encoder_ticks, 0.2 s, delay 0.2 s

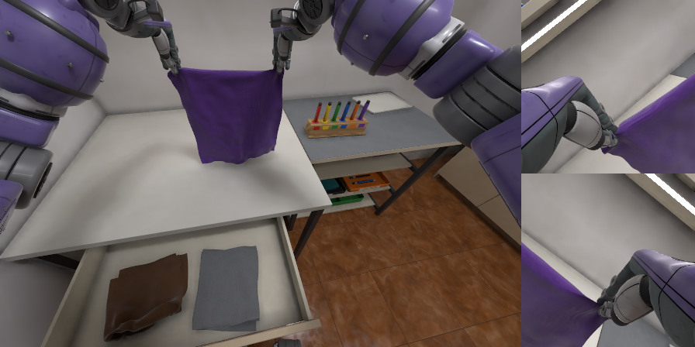R joints 116 23 -72 71 56 -62 35, 711 -51 1159, 28 8 -96, 92 26 29, 0, tips 15 40 124, 22 50 126, 3 50 125, -13 47 122. L joints 96 37 -38 89 41 -82 27, 669 223 1175, 30 -1 -95, -95 4 -30, 0, tips 13 -37 126, 20 -50 125, 4 -49 126, -13 -47 122. Torso joints 448. Base. Head 0 49. Camera 157 0 1330, 66 0 -75, 0 -100 0
3363,2310,1226,2854,2691,1343,2444,0,15,40,124,22,50,126,3,50,125,-13,47,122,3142,2466,1615,3060,2519,1115,2359,0,13,-37,126,20,-50,125,4,-49,126,-13,-47,122,448,0,0,2048,2049,2602

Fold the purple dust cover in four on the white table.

3322,2379,1222,3002,2660,1308,2517,0,22,83,96,17,22,110,5,37,117,-13,47,122,3078,2508,1625,3180,2518,1068,2426,0,17,-61,117,20,-37,120,4,-43,122,-13,-48,122,448,0,0,2048,2050,2602
